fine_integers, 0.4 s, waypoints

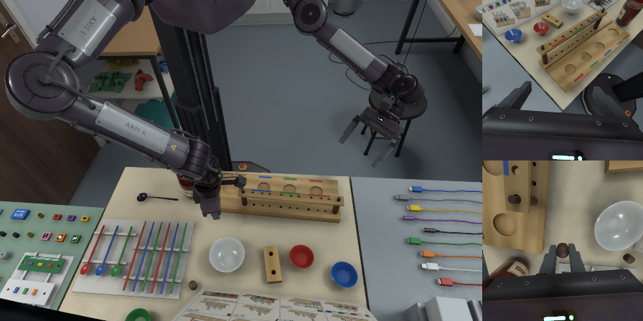R 268 -368 86, 0 0 -100, 64 -77 0, 21. L 542 -8 157, -24 -66 -71, -94 34 0, 110. Base. Camera 623 -640 831, -41 49 -77, 82 57 -9
26832,-36845,8629,29555,10616,68,2066,54151,-846,15740,13991,-19961,5757,11000,0,0,0

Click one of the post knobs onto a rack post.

31886,-33198,15476,29002,12061,110,5,54201,-816,15728,13999,-19963,5757,11000,0,3,0
